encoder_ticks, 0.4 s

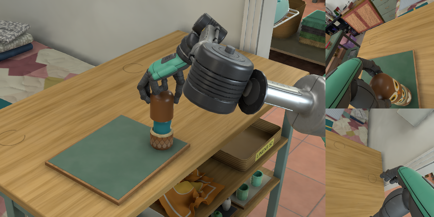R joints 115 9 -70 65 -114 96 -129, 594 15 355, 0 0 -100, 100 0 0, 96, tips 15 -12 123, 21 106 124, 4 106 125, -13 107 122, -28 104 102. L joints -10 111 19 119 71 -83 97, 464 410 156, 0 -1 -100, -54 -84 0, 53, tips 15 -15 124, 24 -83 125, 6 -83 125, -10 -42 56, -22 -42 51. Torso joints 240. Camera -470 880 753, 77 -39 -52, -44 -90 3
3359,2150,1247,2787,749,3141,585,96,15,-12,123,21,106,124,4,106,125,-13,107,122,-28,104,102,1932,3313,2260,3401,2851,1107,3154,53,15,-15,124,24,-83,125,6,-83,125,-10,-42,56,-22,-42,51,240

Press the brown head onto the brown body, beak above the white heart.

3359,2150,1247,2787,749,3141,585,96,15,-12,123,21,106,124,4,106,125,-13,107,122,-28,104,102,1889,3305,2240,3413,2804,1146,3190,38,19,-56,111,22,-60,122,6,-61,120,-11,-41,57,-22,-42,51,240
